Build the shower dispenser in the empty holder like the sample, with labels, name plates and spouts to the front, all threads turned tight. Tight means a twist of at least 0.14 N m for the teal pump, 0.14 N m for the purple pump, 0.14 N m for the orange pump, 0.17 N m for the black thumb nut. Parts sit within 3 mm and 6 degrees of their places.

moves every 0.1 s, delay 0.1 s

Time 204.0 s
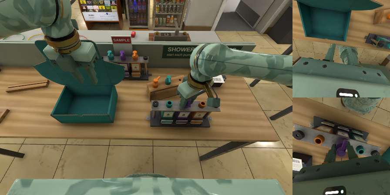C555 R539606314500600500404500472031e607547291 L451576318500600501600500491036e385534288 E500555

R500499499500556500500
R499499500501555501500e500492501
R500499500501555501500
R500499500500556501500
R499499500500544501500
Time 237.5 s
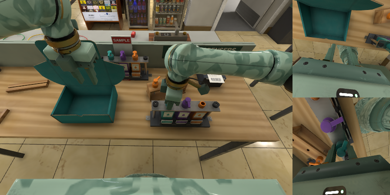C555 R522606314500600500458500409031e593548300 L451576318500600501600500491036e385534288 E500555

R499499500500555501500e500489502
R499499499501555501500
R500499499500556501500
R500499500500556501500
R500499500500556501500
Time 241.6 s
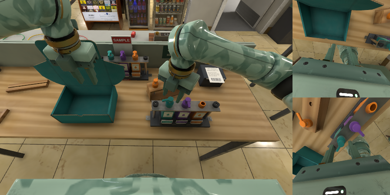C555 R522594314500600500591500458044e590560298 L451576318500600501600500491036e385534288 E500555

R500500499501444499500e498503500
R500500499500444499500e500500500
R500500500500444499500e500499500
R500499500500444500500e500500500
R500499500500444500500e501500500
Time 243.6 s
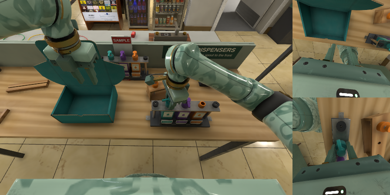C555 R522607314500600500476500597031e587574293 L451576318500600501600500491036e385534288 E500555

R500500500500524500490
R500500500500546500500
R500500500500556501500e506486505
R500500500500558501500
R500500500500558501500
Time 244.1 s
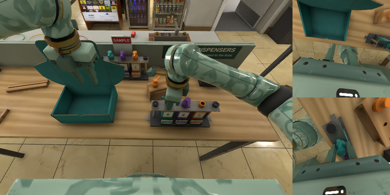C555 R522607314500600500542500591031e590568295 L451576318500600501600500491036e385534288 E500555

R500500500500559501500e505486504
R500500501500559501500
R500500501500558501500
R500500501500558501500
R500500501500558501500e502488503
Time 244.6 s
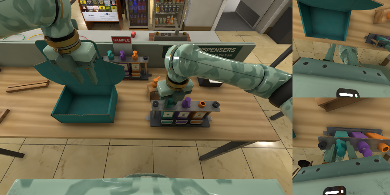C555 R522607314500600500600500505031e592559298 L451576318500600501600500491036e385534288 E500555

R500500501500558501500
R500500501500559501500
R500500500500559501500
R500500500500558501500
R500500500500558501500e501489502
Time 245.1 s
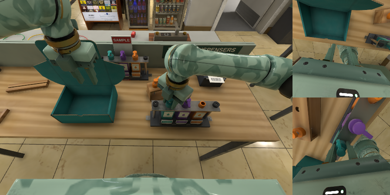C555 R522607314500600500551500414031e593551299 L451576318500600501600500491036e385534288 E500555

R500500500500559501500
R500500500500558501500
R500500500500558500500
R500500500500558500500e499489502
R500500500500559500500
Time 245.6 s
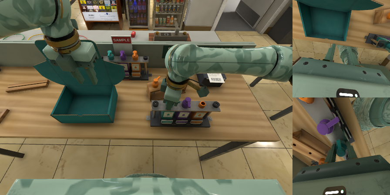C555 R522607314500600499448500415031e593544300 L451576318500600501600500491036e385534288 E500555

R500500499500559501500
R500500499501556501500
R500500499500546500500
R500500499500537500500
R500500499500532501500
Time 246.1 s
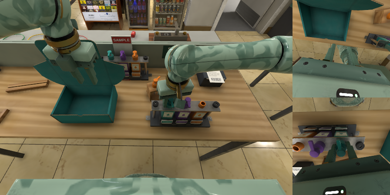C555 R522607314501600500400501494031e592538301 L451576318500600501600500491036e385534288 E500555

R500500499500531501500
R500500500500531501500e499496500
R500500500500530501500
R500499500500520500500
hold
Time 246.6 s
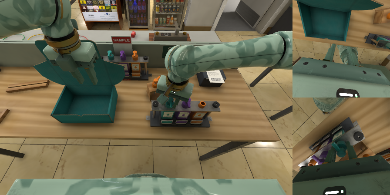C555 R522607314501600500411500546032e591535302 L451576318500600501600500491036e385534288 E500555

hold
R500499500500501501513
hold
hold
hold
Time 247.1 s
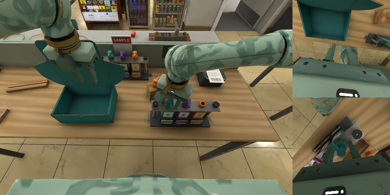C555 R522607314500600500412500548044e592535301 L451576318500600501600500491036e385534288 E500555

hold
hold
R500489500
R500476499
R500468499
R500467499
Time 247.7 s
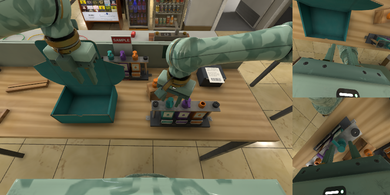C555 R522599314500600500413500549044e592529301 L451576318500600501600500491036e385534288 E500555

R500469500
R500473500
R499481504500499499500
R496489509500498500508
R492500521500495500500e491509506
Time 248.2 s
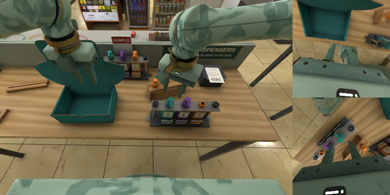C555 R521587316500600500412500547048e591521300 L451576318500600501600500491036e385534288 E500555

R489510533500491500500
R485519544500488500500
R483524549500487500500
R483526548501488500500
R484524544501489500500
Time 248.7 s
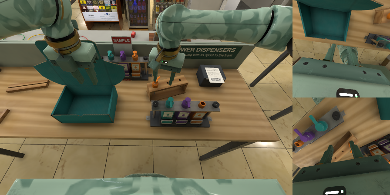C555 R514596338500600499404500529052e578533306 L451576318500600501600500491036e385534288 E500555

R488519535501491500500
R492513524502493500500
R496506512
R499502504501499500500
hold
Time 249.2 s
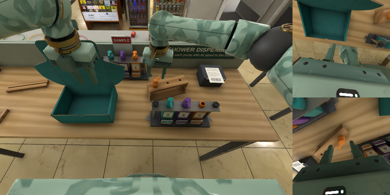C555 R510602350500600500402500519052e568539308 L451576318500600501600500491036e385534288 E500555

hold
hold
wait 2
R501509501
R501520502500499500500
R501529501
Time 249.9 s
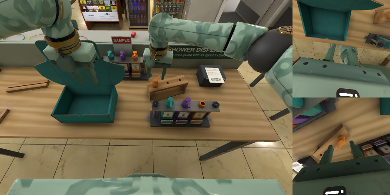C555 R510607350500600500402500518052e568542308 L451576318500600501600500491036e385534288 E500555

R500532500
R500528500
R500520500
R500510499
hold
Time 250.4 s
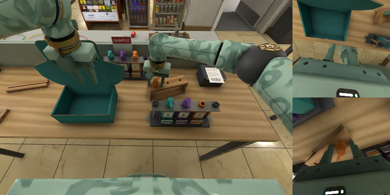C555 R510619350500600500402500518052e566550307 L451576318500600501600500491036e385534288 E500555

hold
hold
R500499500501500500460
R500499500501500500460
R500499500500500500460
R500499500500500500490
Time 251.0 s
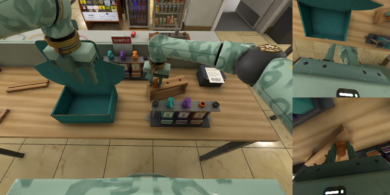C555 R510619350500600501402500518031e567550307 L451576318500600501600500491036e385534288 E500555

R500499499500500500490
R500500499500500500490
hold
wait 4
R500487499
R500474499
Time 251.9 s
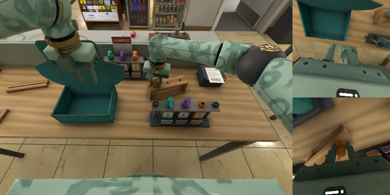C555 R510619350500600500402500518031e567549307 L451576318500600501600500491036e385534288 E500555

R501466500
R501464499
R500463499
R500464499
R500468500
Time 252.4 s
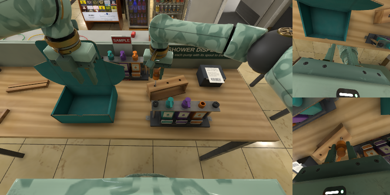C555 R510601350500600501402500518031e569538308 L451576318500600501600500491036e385534288 E500555

R500474500500499500500
R502480498500495500500
R505484495500488500500
R511486490500474500500
R517487487500461500500
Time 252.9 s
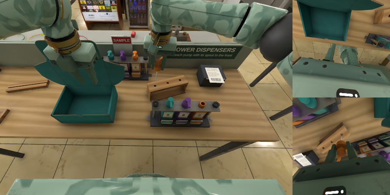C555 R512589349500600501400500504031e573532307 L451576318500600501600500491036e385534288 E500555

R520490484500454499500
R520491483500451499500
R520492483500449499500
R521493483500449499500e522513493
R521493483500449499500e522514492
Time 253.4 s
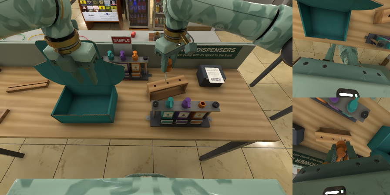C555 R522584340499600501433500425031e586537304 L451576318500600501600500491036e385534288 E500555

R521493483500450499500e521513491
R520493482499450499500
R521493482499449499500
R521493482500449499500
R521493483500449499500
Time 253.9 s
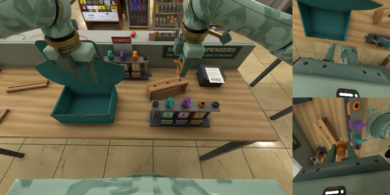C555 R533580331499600500521500402031e597542298 L451576318500600501600500491036e385534288 E500555

R520493483500449499500
R520493482499449499500e519501488
R521493483499450499500e520495487
R521493483500450499500e520492486
R520493483500449499500e520491485
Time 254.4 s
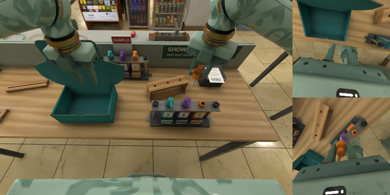C555 R544576322500600499592500460031e607542291 L451576318500600501600500491036e385534288 E500555

R520494482500449499500e519493484
R519501483499452499500e519499483
R518510485499456499500e517508483
R512518491500470500500
R506521496500485500500
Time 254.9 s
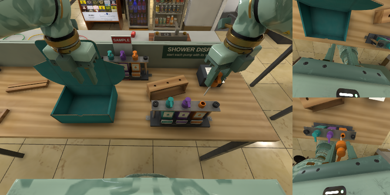C555 R554577314501600500590499544031e616544283 L451576318500600501600500491036e385534288 E500555

R501514498
hold
hold
hold
hold
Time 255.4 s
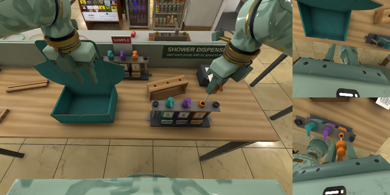C555 R555582313501600499586499550031e616547282 L451576318500600501600500491036e385534288 E500555

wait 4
R501511499
R502523499500500501500
R502531499
R501533500
R499532500
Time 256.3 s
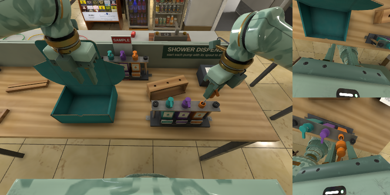C555 R556592313500600499586500550031e617556279 L451576318500600501600500491036e385534288 E500555

R499528499
R500519499
R500512500500501500500
R500509500
R500508499
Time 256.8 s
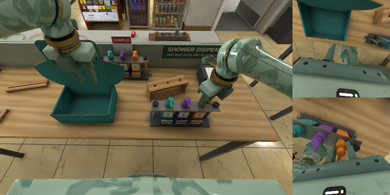C555 R555604313500600499587500550031e616563277 L451576318500600501600500491036e385534288 E500555

R500504499
hold
hold
R500502499500522501500
R500502499500545501500e503496499
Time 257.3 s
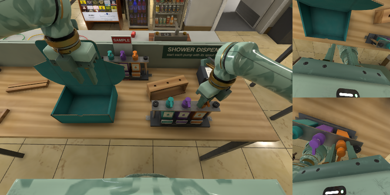C555 R555605313501600499589500546031e616562277 L451576318500600501600500491036e385534288 E500555

R500502499500555501500
R499502499500556501500
R499502499500556501500
R499502499500556502500
R499502499500556502500
